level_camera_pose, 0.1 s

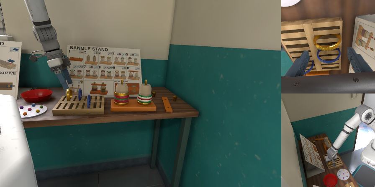R -324 202 679, 30 95 7, -22 0 98, 77. Base. Camera 302, 2 32 95, 100 -7 0
R419551420530595507478500598077 B500500500

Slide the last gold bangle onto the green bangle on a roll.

R419552420530595507478500598077
